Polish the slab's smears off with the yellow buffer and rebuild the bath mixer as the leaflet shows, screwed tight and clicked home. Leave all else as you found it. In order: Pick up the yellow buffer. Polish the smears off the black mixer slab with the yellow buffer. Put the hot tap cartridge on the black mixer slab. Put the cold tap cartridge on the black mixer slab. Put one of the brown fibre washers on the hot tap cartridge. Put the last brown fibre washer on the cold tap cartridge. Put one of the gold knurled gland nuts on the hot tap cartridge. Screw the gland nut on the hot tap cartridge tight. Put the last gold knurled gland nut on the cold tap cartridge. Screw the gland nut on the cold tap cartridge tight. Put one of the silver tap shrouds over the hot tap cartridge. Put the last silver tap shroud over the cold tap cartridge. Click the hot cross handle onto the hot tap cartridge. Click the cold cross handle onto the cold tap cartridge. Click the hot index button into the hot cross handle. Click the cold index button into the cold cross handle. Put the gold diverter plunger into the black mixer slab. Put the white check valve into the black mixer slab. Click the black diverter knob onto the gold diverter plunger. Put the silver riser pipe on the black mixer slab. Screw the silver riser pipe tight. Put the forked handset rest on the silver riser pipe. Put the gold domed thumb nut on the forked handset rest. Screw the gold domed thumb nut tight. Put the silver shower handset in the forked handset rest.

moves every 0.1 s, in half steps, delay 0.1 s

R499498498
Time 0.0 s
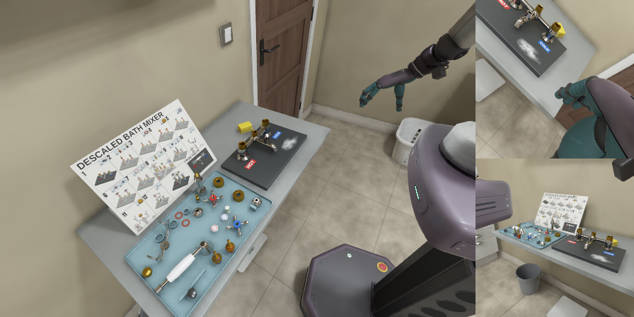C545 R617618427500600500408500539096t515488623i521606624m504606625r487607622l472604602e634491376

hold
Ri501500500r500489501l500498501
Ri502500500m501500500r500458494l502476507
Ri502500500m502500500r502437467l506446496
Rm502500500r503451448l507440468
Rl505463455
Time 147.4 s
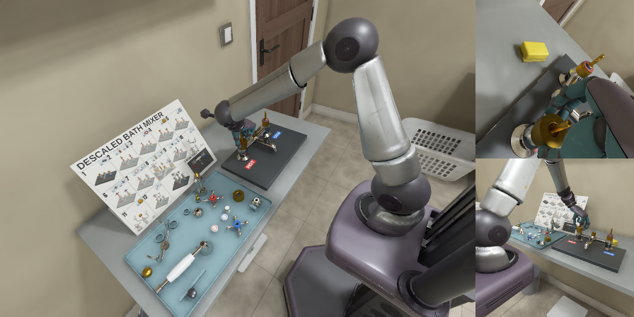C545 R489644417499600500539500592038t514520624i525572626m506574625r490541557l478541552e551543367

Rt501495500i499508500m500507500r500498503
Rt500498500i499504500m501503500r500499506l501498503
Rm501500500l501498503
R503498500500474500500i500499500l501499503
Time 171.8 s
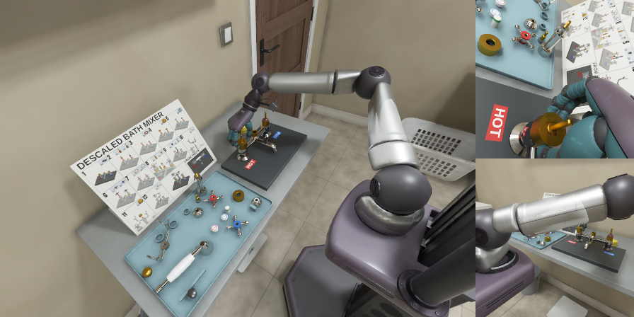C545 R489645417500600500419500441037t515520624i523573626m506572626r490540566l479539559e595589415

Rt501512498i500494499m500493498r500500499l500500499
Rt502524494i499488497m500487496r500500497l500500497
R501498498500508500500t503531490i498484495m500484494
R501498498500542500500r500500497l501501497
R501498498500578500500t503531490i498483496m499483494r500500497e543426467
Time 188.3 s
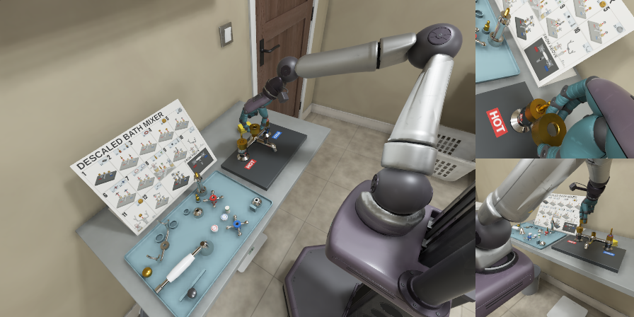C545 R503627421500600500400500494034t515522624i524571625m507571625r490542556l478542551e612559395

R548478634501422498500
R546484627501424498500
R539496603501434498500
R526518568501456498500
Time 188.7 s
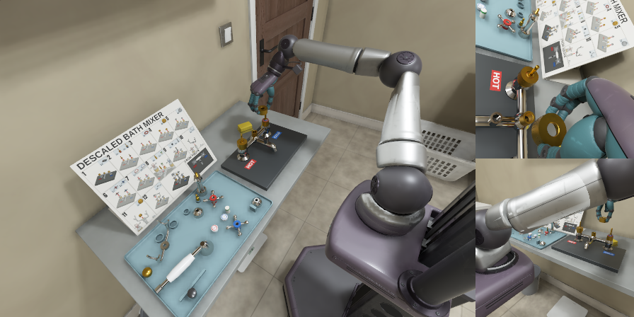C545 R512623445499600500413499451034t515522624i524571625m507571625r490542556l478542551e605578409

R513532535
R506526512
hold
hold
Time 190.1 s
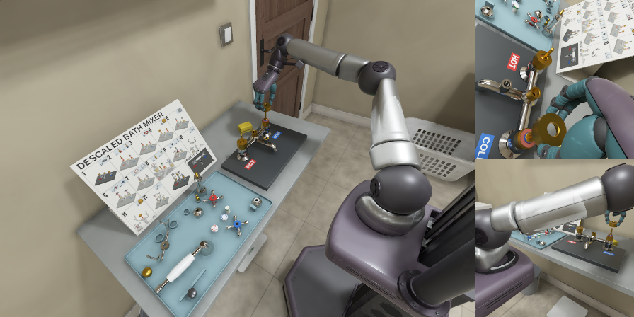C545 R515627454500600500424500436034t515522624i524571625m507571625r490542556l478542551e596584413

R498530496
R500530497
R500534497
R500540497500500500500
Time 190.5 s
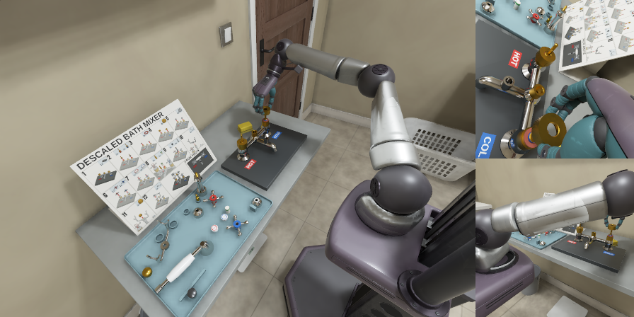C545 R514632454500600500424500436034t515522624i524571625m507571625r490542556l478542551e597587414

R501542496
R501538498
R501528498
R501522498
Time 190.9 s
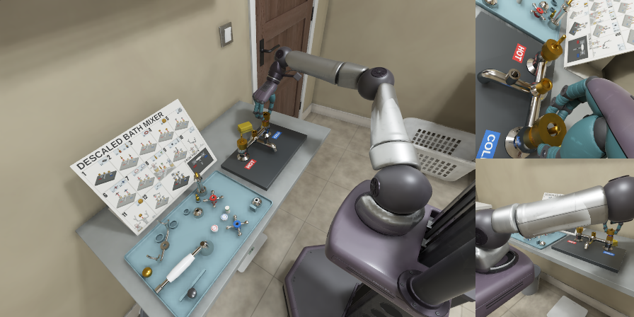C545 R514639454500600500424500435034t515522624i524571625m507571625r490542556l478542551e598590415

R501520498
R502520497
hold
hold
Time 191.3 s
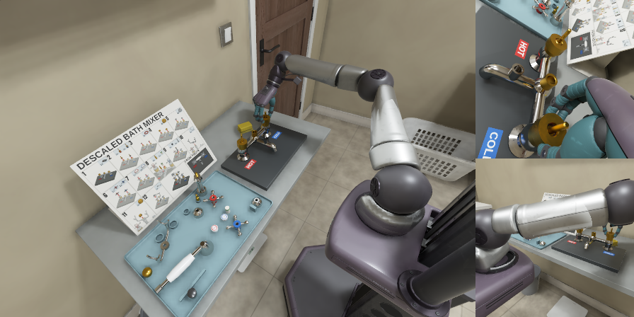C545 R515643454500600500424500436034t515522624i524571625m507571625r490542556l478542551e598591415

R500500497
hold
hold
R500498497500550500500t504528491r500501500
R500496497500598500500e588448465
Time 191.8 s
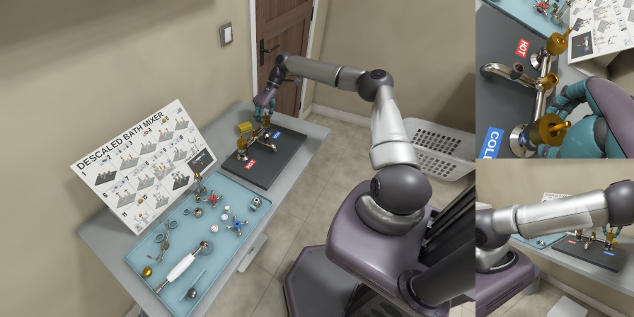C545 R514644454500600500423500436034t515522624i524570625m507571625r490542556l478542551e599592415

R501496496500638500500
R501496496502648501500
R501496493500642503500
R501498493500632503500e452328402
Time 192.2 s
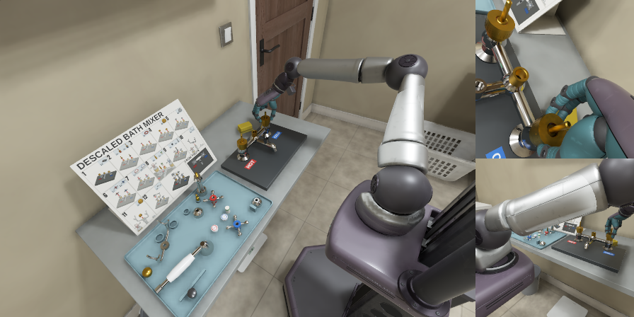C545 R514644454502600500400502506034t515522624i524570625m507571625r490543556l478542551e612579407

R501500493500622503500
R501500493502610501500
R501498493502602501500e338382389
R501498496502598501500
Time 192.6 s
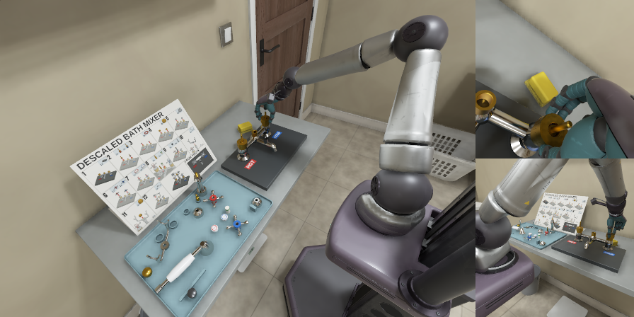C545 R514644454500600499428501569033t513522624i524570625m507571625r490543556l478542551e599551391

R501498496500598500500
R499496494501596498500e362472426
R499496494501600498500
R498496496501616498500t506527492m499485495
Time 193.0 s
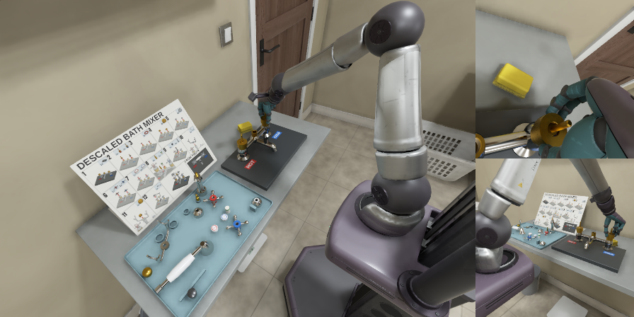C545 R515644454499600499476501597034t514523624i524571625m507572625r490543556l478542551e574540375

R498496496501624498500t504520495i498489498m499489497
R498496496502594497500t500506499i499497499m500497499e428526502
Rt498499500i500501500m501502500
R498496496501518498500t499497500i500503500m501503500
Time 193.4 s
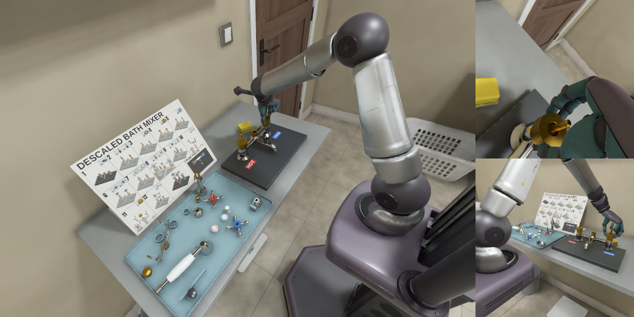C545 R514644454499600500536500593036t515522624i524572625m506573625r490543556l478542551e557542371

Rt500494500i500504500m500504500
Rt501493500i500507500m500506500r500500503l500500503
Rt501495500i500506500m500506500r500498506l500499504
Rt501498500i500501500m500501500r501496505l501497506
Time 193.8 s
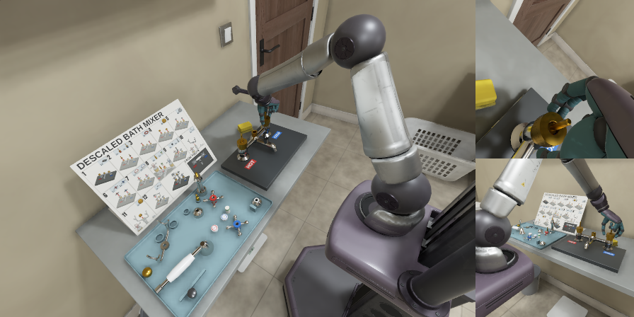C545 R514643453500600500540500592048t514516624i524579625m507579625r490543558l478542552e556543372

R501500498500488500500r500498505l501498503
R503500500500446500500r500499504l500500502
R504500498500402500500r500501503l500500502
R506498499500384500500r500500502
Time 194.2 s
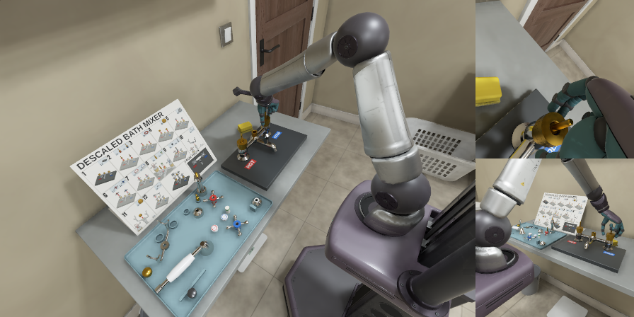C545 R514644453500600500524500597049t515515624i524579625m507579625r490540564l478540557e557542371

R504498498500388500500
R501498498502396501500l501500501e619508552
R500498500502400501500
R502498501500402503500l500499501
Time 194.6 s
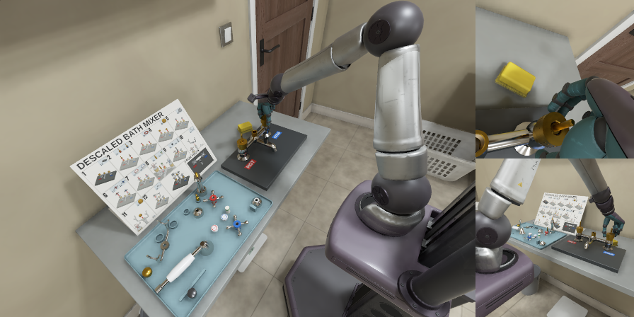C545 R514644453501600499461501592049t515515624i524578625m507579625r490540566l479540559e573539375

R503494502500402503500l500499501
R503492502500396503500
R503490502500386503500
R503490502499374504500
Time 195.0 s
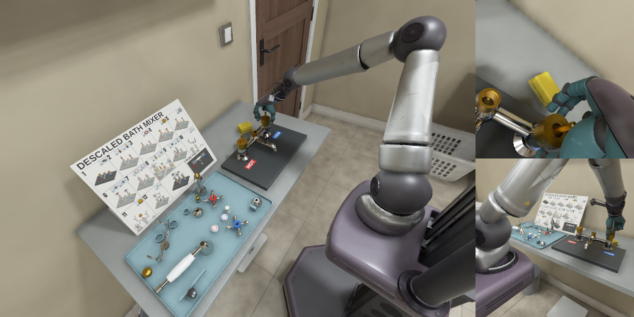C545 R514644453502600500416502555049t515515624i524578625m507579625r490540566l479539560e599551391

R505492504499362504500e556690604
R503494502499352504500t500505500i500495500m500495500e490674594
R504498501498348503500
R502500497498368503500i500495500m500495500
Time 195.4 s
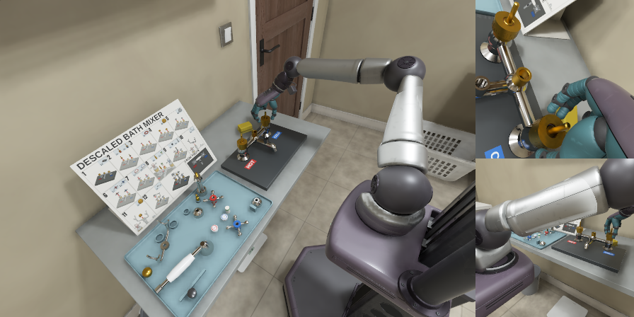C545 R514643454501600501402501479044t515517624i524576625m507576625r490540566l479539560e611580408

R501500496496414502500t500504500i500495500m500495500
Ri500495500m500495500
Rt500499500i499500500m500495500
Rt500504499i499498499m500497499
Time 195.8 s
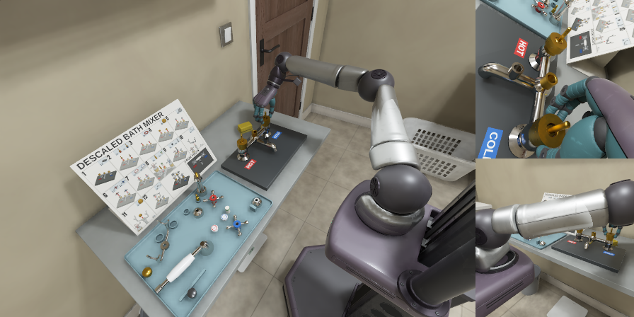C545 R514643454499600500423499436037t515520624i524572626m506571626r490540566l479539560e599592415

Rt501516497i499493498m500493497r500501498l500501498
R502500497501506498500t501521495i499490498m500491496r500500497l501500497
R502498497501544498500r500500497l501501497
R502498497501592498500t501520495i499490498m500490496r500500497l501501497e584450467
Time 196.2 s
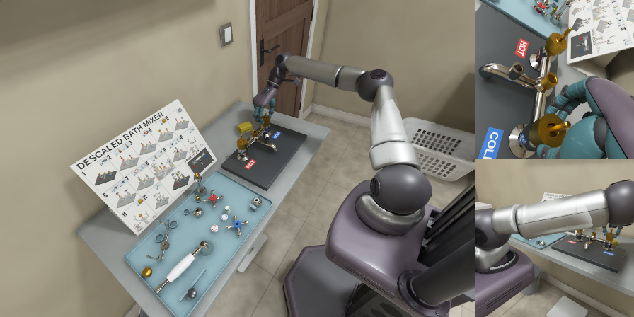C545 R514644454500600500422500437035t515521624i524571625m506570625r490540564l479539558e598592415

R502498497500630500500t502521495m499489497r500500497
R502498497502646501500t502523494i498488497m499488496r500500497l500500498
R502500497500644503500t503526493i498487497m499486495r500500497l500500498
R501500496500636503500t503527492i498486497m500485495l500500498e459330403
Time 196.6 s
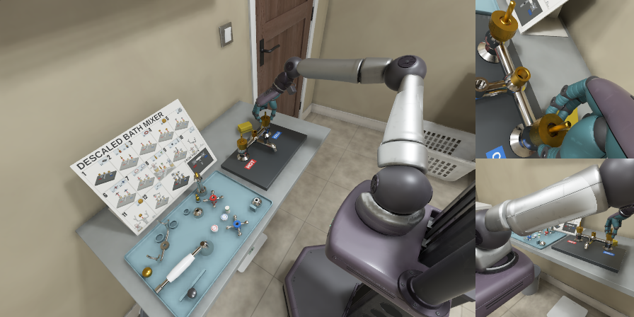C545 R515644454502600500400502503034t514522624i524571625m506571625r490540560l479540555e612579408

R501502496500624503500r500501497l500501498
R501502496502610501500l500501498
R502500494502600501500
R502500494502596501500t505527492r499501499l500501499
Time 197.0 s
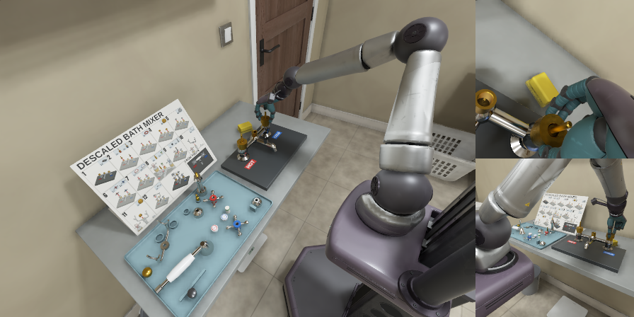C545 R514644454500600499426501568033t513522624i524570625m506571625r490541557l478541552e600552391

R502500497500596500500e343440406
R501498496501596498500
R501498496501598498500t506527492r500502499e380488445
R501500496501614498500
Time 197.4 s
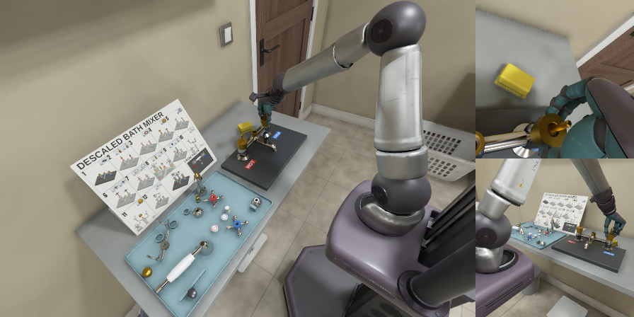C545 R515644454500600499473501596033t514523624i524571625m506571625r490542556l478542551e574540376

R500500497501626498500t504522494i498488497m500488496r500501500
R498498496502602497500t500508498i499495499m500495499r500499500
Rt498499500i500501500m500501500
R498498496501522498500t499497500i500503500m500503500r500499500
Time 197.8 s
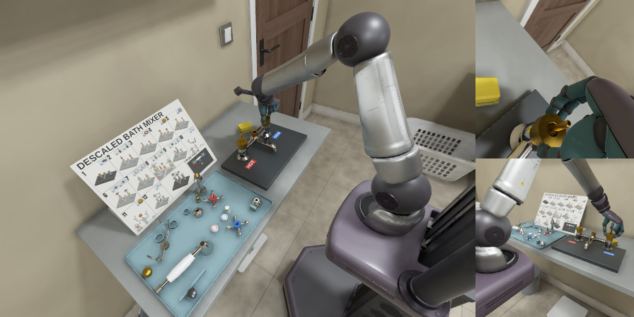C545 R515644454500600500535500594035t515522624i524571625m506571626r490542556l478542551e557542371

Rt500496500i500505500m500504500
R501498496500502500500t501494500i500507500m500506500r500499504l500500502
R501498498i499505500m500506499l501498505
Rt500498500i499502500m500503499r500499507l500499503
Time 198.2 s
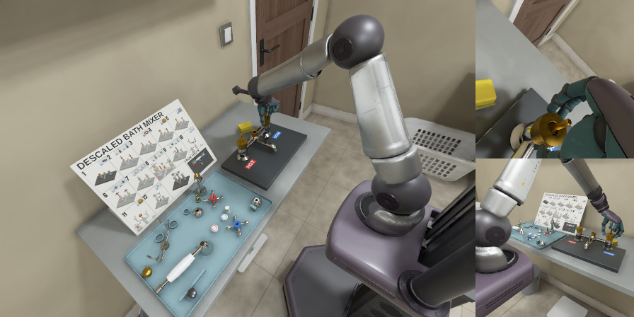C545 R514643453500600500540500592047t515516624i524578625m506578626r490541558l478542552e555543371

R503500500500494500500m500500499l501498505
R503500500500456500500i500499500m500499500r500500504
R503500500500410500500r500500502e569476503
R503498500500386500500r500500502l500500502
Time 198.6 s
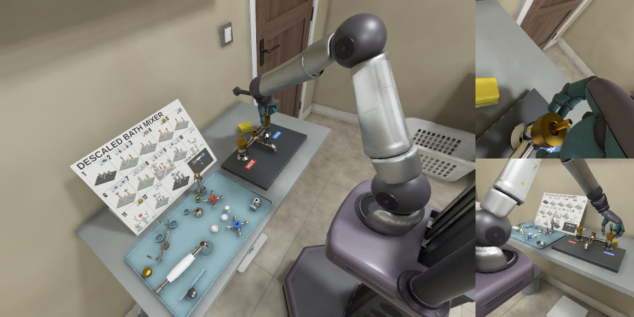C545 R514644453500600500527500596049t515515624i523579625m506579625r490540564l479539558e556542371

R504498498500386500500
R501498498500394500500
R501500498500398503500
R502498501500402503500e659550588
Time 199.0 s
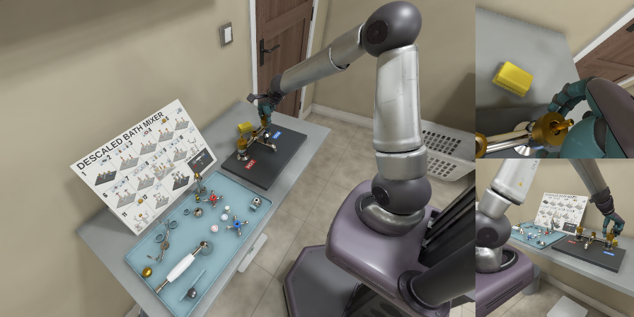C545 R514644453502600499464501593048t515515624i524578625m506579625r490540566l479539559e572539374

R503496502500404503500
R503492502500398503500
R503490502500388503500
R504490505501376506500
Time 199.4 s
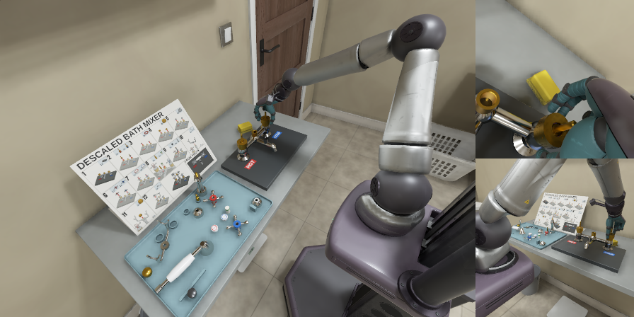C545 R514645453502600499418502558048t515515624i524578625m506579625r490540566l479539559e597550390

R504490505499364504500
R503494502499354504500t500505500i500495500m500496500e502678595
R503498500498348503500
R502500497498362503500i500495500m500496500
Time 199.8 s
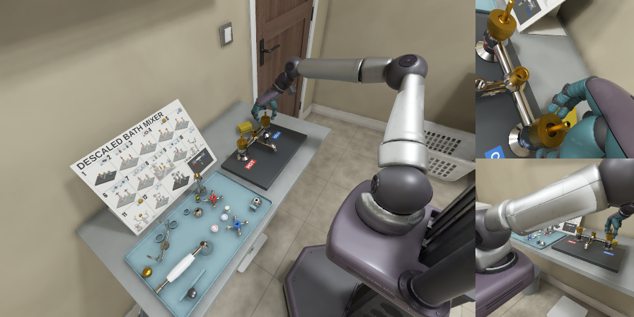C545 R514643454501600501401501483044t515518624i524576625m506577625r490540566l479539559e612579407

R501500496496406502500t500504500i500495500m500496500
R502500494497452500500i500499500m500496501
Rt500499500m500496500
Rt500501500i500497500m500499500
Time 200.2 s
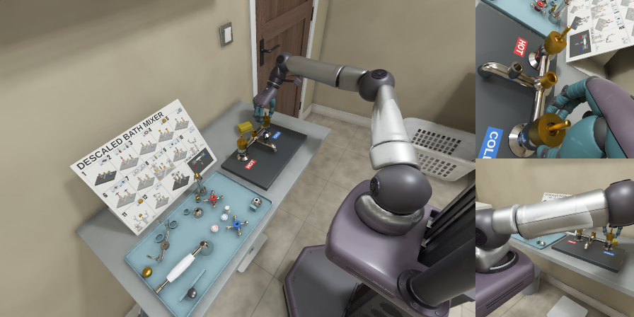C545 R515644454499600500423500436038t515520624i524574626m506572626r490540566l479539559e599592415

Rt501512498i499491498m500495498r500500499l500500499
Rt502523494i499487497m500490496r500500497l501500497
R501498498500534500500t503528492i498485496m500487495
R501498498501584498500r500500497l501501497e578460472
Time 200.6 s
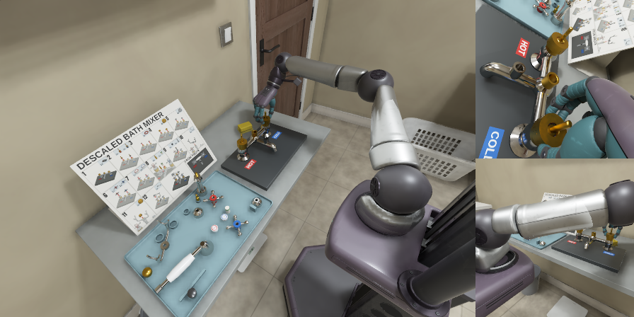C545 R515644454500600500423500436034t515522624i524571625m506571625r490540564l479539558e599592415

R501498498501626498500t502527492i498485496m500487496r500500497
R500498497502646501500l500500498
R501498496500644503500r500500497l500500498
R501500496500636503500
